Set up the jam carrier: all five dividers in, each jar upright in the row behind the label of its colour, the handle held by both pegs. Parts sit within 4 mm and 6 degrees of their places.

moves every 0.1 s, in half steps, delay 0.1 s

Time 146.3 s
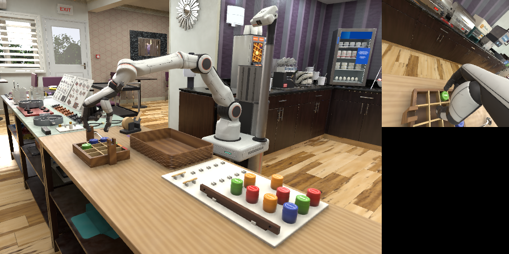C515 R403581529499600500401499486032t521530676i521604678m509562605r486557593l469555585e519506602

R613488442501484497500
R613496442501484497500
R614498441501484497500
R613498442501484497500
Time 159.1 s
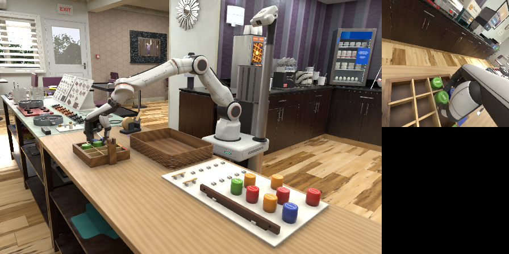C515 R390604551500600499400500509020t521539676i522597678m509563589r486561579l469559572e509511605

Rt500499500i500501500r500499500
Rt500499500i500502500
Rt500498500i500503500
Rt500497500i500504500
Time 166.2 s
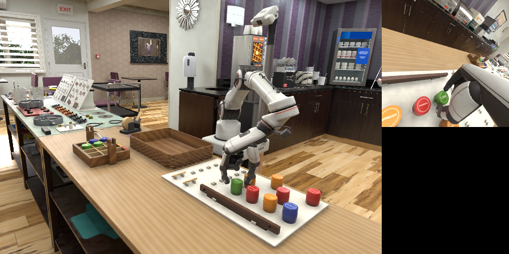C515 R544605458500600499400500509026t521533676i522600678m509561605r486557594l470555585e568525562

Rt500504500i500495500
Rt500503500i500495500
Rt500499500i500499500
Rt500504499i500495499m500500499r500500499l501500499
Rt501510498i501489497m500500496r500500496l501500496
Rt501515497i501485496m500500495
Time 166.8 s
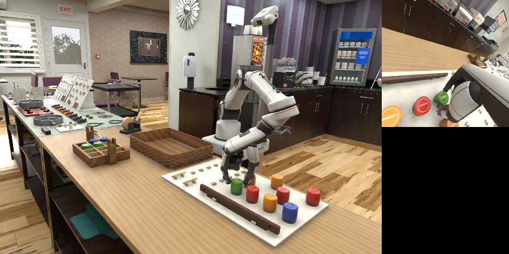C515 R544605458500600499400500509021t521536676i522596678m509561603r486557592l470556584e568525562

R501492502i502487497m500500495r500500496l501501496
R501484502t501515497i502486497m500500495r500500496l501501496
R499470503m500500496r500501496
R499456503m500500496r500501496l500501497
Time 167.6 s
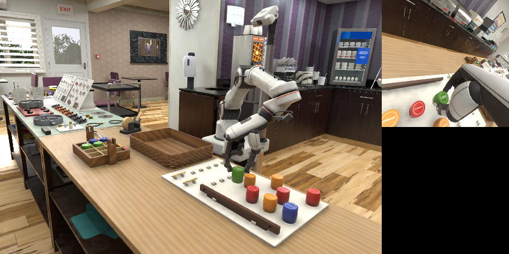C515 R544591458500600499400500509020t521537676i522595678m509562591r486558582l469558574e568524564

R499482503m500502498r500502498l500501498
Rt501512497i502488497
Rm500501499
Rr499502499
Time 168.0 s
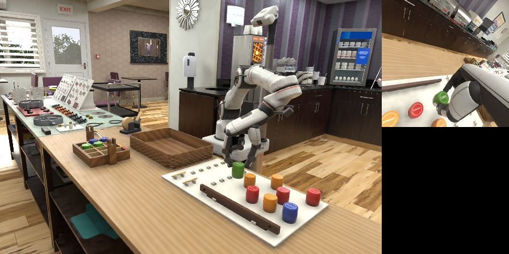C515 R544589458500600499400500509021t521537676i521595678m509564589r486560580l469559573e568524564

R500494504
R497478507t501514497i502487497
R488460512
R462444530
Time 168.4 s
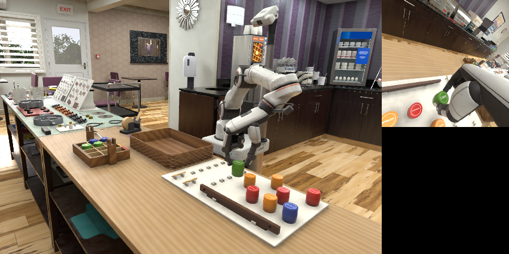C515 R543585459500600499400500509021t521537676i522595678m509564589r486561580l469559572e567522565

R435440547
R412448563
R406468572
R401482575
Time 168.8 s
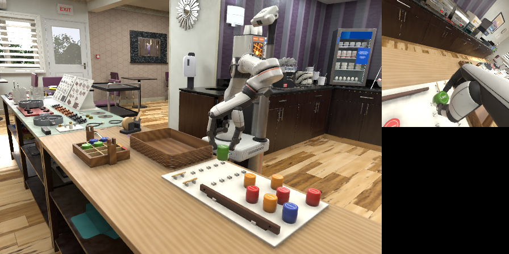C515 R525576471500600499400500509021t521537676i522595678m509564589r486561580l469559572e560509577

R397488577
R401492575
R400494574501500502500
R398496575
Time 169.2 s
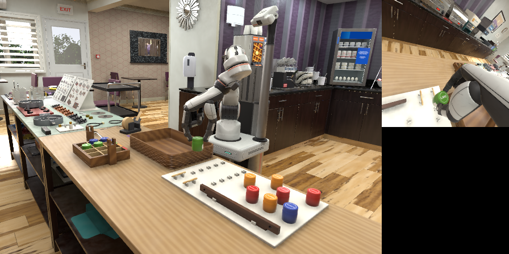C515 R503574487501600499400501509021t521537676i522595678m509564589r486561580l469559572e554500591

R397496577
R399496576
R397498577
R398498575
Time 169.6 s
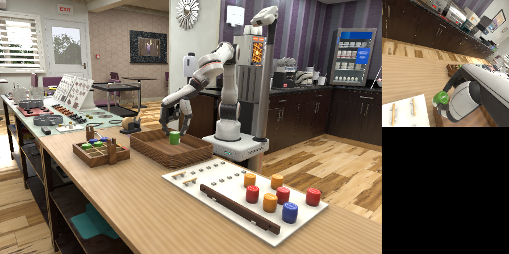C515 R480574503501600500400501509021t521537676i522595678m509564589r486561580l469559572e549495602

R398496575
R398496575
R397496577
R397496577
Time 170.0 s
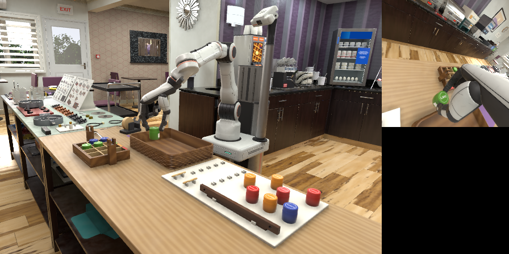C515 R458574519501600500400501509021t521537676i522595678m509564589r486561580l469559572e545493608

R398496575500500504500
R398496575
R398498575
R400500574
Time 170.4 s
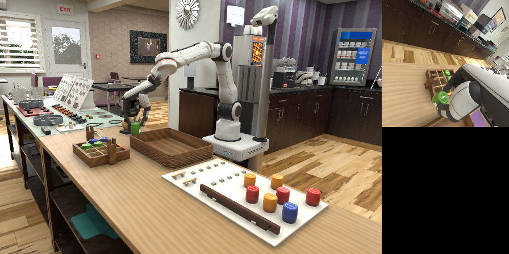C515 R435574535500600500400500508021t521537676i522595678m509564589r486561580l469559572e539494612

R396502576
R400508574
R401518572
R411532564
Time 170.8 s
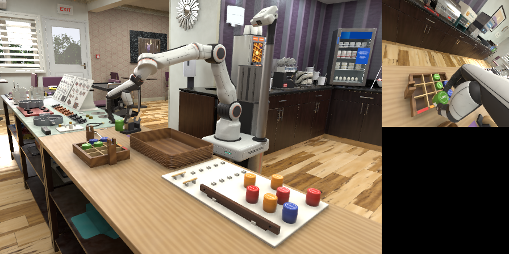C515 R413577551500600500400500508021t521537676i522595678m509564589r486561580l469559572e530497613

R425544553
R453550534
R475554520
R491544508
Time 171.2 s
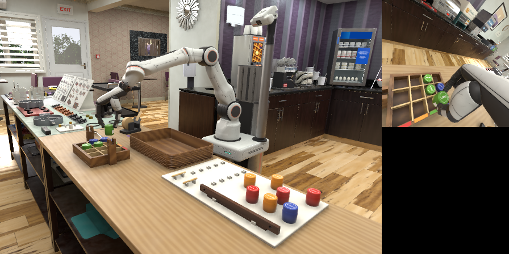C515 R401588559500600500400500508021t521537676i522595678m509564589r486561580l469559572e522500612

R498530501
R502512499
R502504499
hold
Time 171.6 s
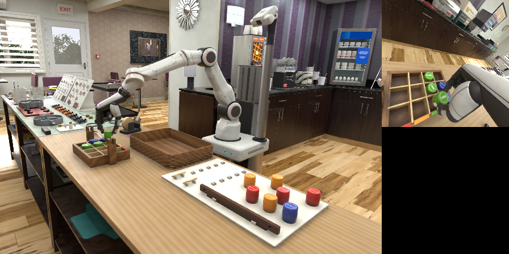C515 R401592560499600500400499509021t521537676i522595678m509564589r486561580l469559572e521501612

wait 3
R503498501
hold
R502498499
hold
hold
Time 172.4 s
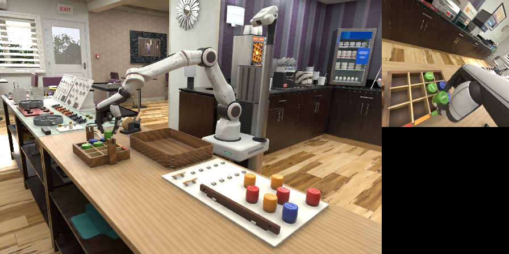C515 R401592559499600500400499509021t521537676i522595678m509564589r486561580l469559572e521501612

hold
R501506502
R501516502
R502530503
R501538502
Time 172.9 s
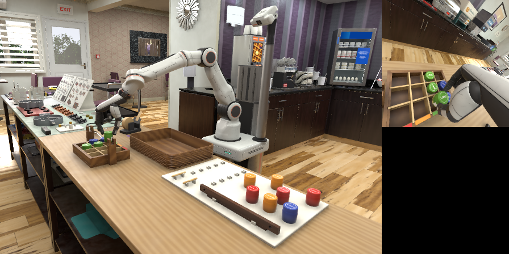C515 R401595559499600500400499509021t521537676i522595678m509564589r486561580l469559572e520502611

R501538502
R501530502
R501520502
R503512501t501510498i501490498
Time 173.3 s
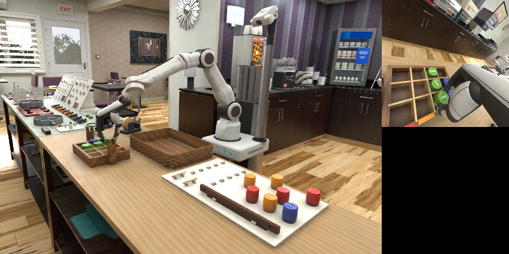C515 R400603559499600500400499509021t521537676i522595678m509564589r486561580l469559572e518503610

R503504501t500503499i500497499
Rt500499500i500501500
Rt500499500i500501500
R501498502t500498500i500502500
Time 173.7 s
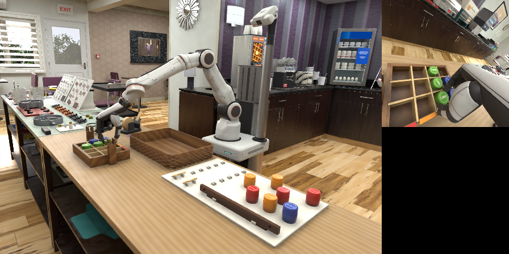C515 R401604559499600500400499509024t521535676i522596678m509564589r486561580l469559572e518503610

Rt500498500i500502500
Rt500497500i500504500
hold
Ri500502500
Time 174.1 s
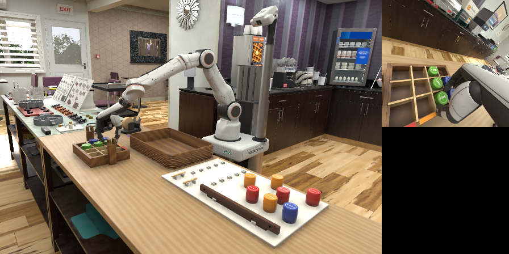C515 R401604559499600500400499509028t521533676i522600678m509564589r486561580l469559572e518503610

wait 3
Rr501500500l499500500
hold
hold
R503476501r499500500l501500500
R504450500
R513418494m500498507r499498506l502498505
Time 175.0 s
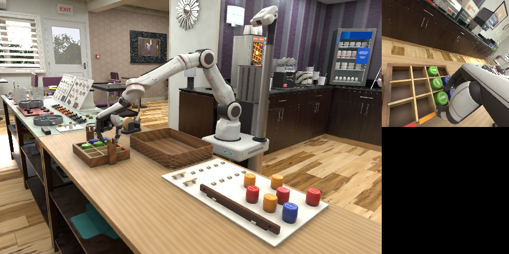C515 R401601559499600500400499509029t521532676i522601678m509564589r486561580l468559572e520502611

R529402487500498500500t500498500i500502500m500497510r500498505l501499505
R564412467m500498511r500496506l501499504
R597438452502498499500m499500508r500498507l500500502
R612464445502498499500m499501506l501497505
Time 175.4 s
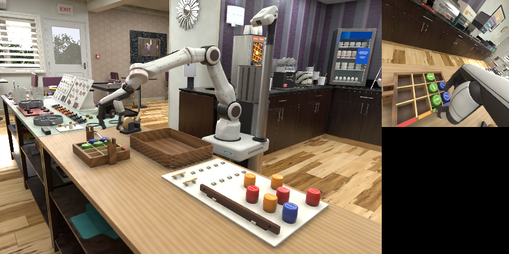C515 R411583554498600499400498508030t521530676i522603678m509561600r486557586l469558578e531496614

R617478442501496497500r500501505
R620490443r500500503l501498504
R620496443501496497500r500500502l501500503
R621498442m500500501
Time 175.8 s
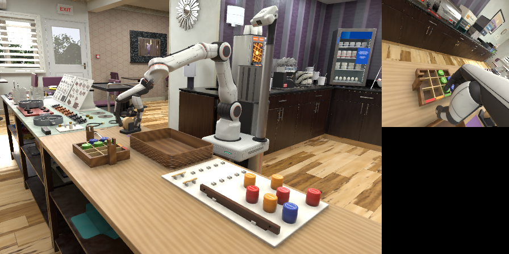C515 R436579542498600500400498506031t521530676i522603678m509562605r486557593l470555583e544491616

R619500441502496496500
R622502439501496494500
R621502442500496496500
R618500444
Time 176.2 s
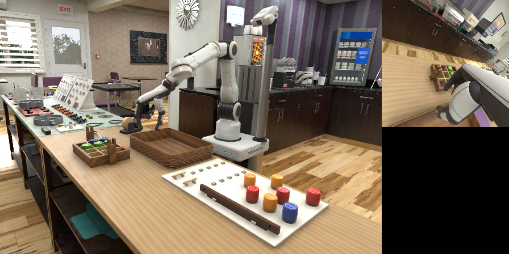C515 R462579529498600500400498504031t521530676i522603678m509561605r486557593l470555584e551490617

R620500443500496496500
R620502443500494496500
R621502442
R617500442501496497500
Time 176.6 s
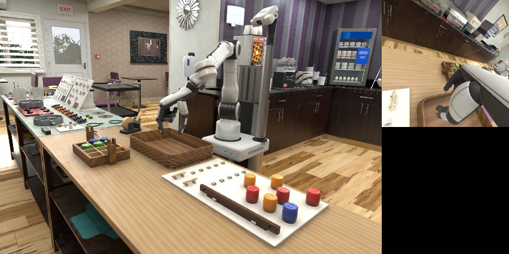C515 R488579516498600500400498501031t521530676i522603678m509561605r486557594l470555584e555490615

R619500441501494497500
R620500440
R620502443500496496500
R618500444500496496500
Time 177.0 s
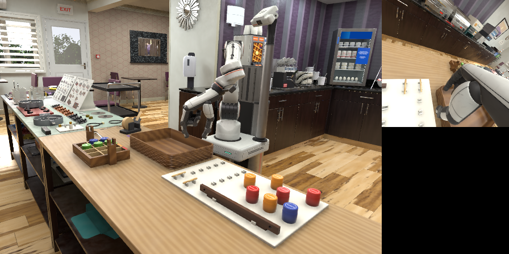C515 R514578503498600500400498498031t521530676i522603678m509561605r486557594l470555584e559492608

R619500441500496496500
R617502442501496497500
R615502443501496497500
R621504442500494496500
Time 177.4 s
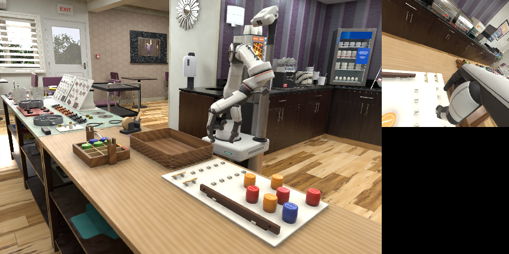C515 R540579491498600501400498496031t521530676i522603678m509561605r486557594l470555584e566496597

R617508442
R617516442499496498500
R612526445499496498500
R603538450
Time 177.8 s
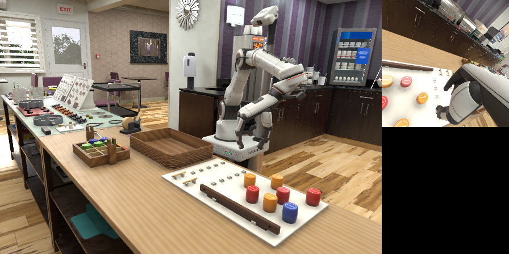C515 R565581478499600501400499493031t521530676i522603678m509561605r486557594l470555584e575506583

R589548457498498497500
R561556469
R538556481498498497500
R518548491
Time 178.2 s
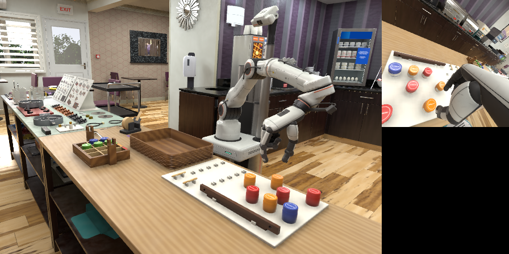C515 R582592470499600501400499492031t521530676i522603678m509561605r486557594l470555584e582515574

R506534499
R499516503
hold
hold
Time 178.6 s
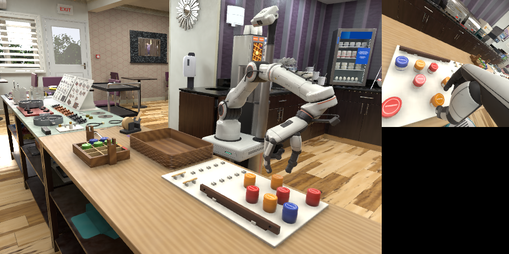C515 R584598469500600500400500492031t521530676i522603678m509561605r486557594l470555584e583516573

hold
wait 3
R497498502
hold
hold
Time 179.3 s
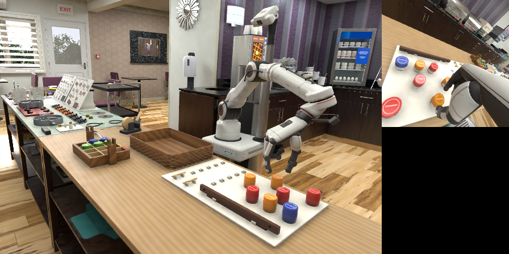C515 R584598469500600500400500492031t521530676i522603678m509561605r486557594l470555584e583516573

hold
R499510503
R499522503
R499526503
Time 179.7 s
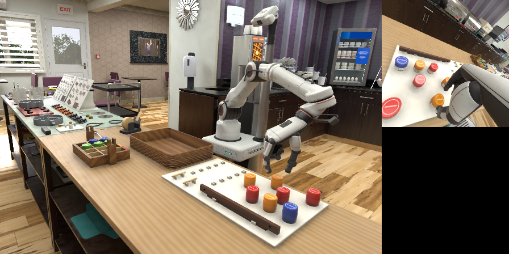C515 R584600469500600500400501492031t521530676i522603678m509561605r486557594l470555584e583516573

R501522502t500501500i499498500
R501518502498498501500t501503500i500496500m500500499
R499512503t501501500i500498500m500501500
R499504503500500500500t500503500i500496499
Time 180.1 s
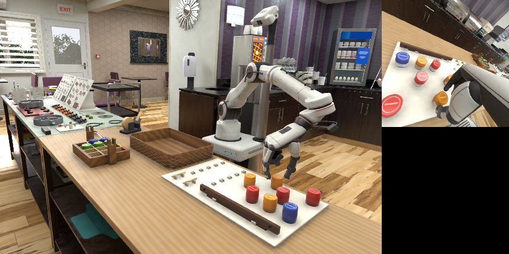C515 R584605469500600500400500491028t521532676i522601678m509561605r486557594l470555584e583517573

Rt500499500i499500500m500500501
Ri500501500
Rt500501500i500499500
Rt500504500i500495500
hold
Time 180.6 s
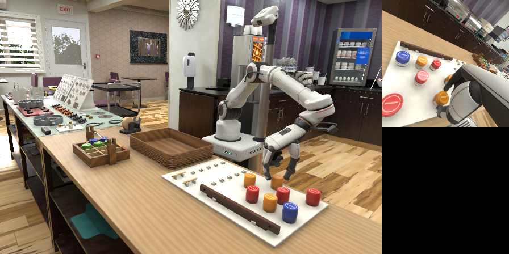C515 R584605469500600500400500491027t521532676i522600678m509561605r486557594l470555584e583517572

R499498503t500504500i500496500
Rt500503500i500496500
Rt500503500i500499500
Rt500501500i500497499
Rt500507499i501491498m500500497r500500497l500501497
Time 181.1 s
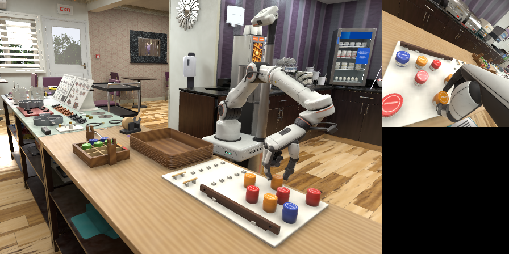C515 R584605469500600500400500491021t522537677i522597678m509561605r486557594l470555584e583517572

Rt501512497i502486496m500499495r500500496l501500496
Rt501514497i502486497r500500496l501501496
Rt501515497i501486497m500500495r500500496l501501496
R499492503m500500495r500500496
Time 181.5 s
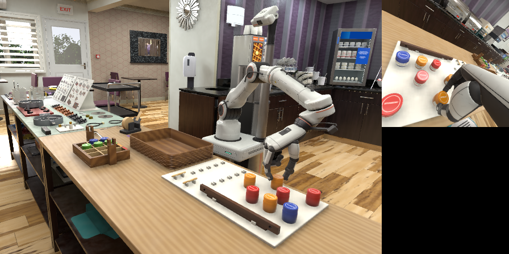C515 R584605469500600500400500491019t522538676i522595678m509561600r486557589l470556579e583517572

R499484503m500500496r500501496l500501497
R499470503t501513497m500500496r500501496l500501497
R499458503t501512497i502487497m500500496r500501496l500501497
R500446500t501511497i502488497m500500496r500501496l500501497
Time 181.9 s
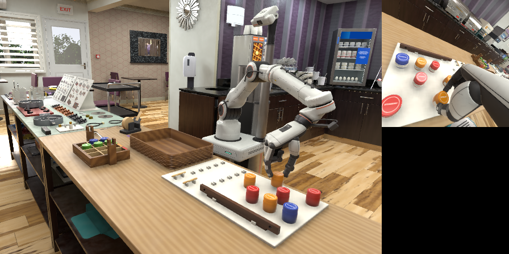C515 R584600469500600500400500491019t522538676i522595678m509561594r486558583l470558575e583516574

R500444500t500510498i501489498m500501497l500501497
R499452503m500502498r499502498l500501498
R499466503t501511497i501489497m500502498r499502498l500501499
R498482501t501511498m500502498
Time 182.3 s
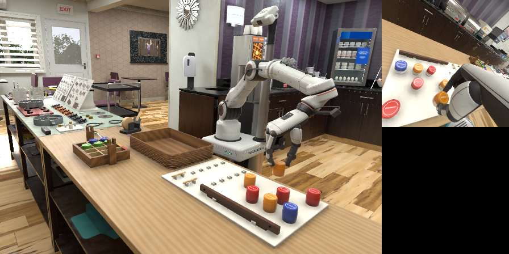C515 R584590469500600500400500491020t521537676i521595678m509563590r486560580l469559572e582515575

Rt501509498i501491498r500502499
R499498503t501511498i502490498
Rt501513497i502488497
Ri502487497
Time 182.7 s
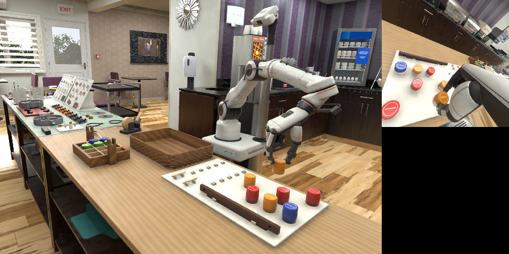C515 R584589469500600500400500491021t521537676i522595678m509564589r486561580l469559572e582515575

hold
R497488502
R493468504
R473448510
R444434520
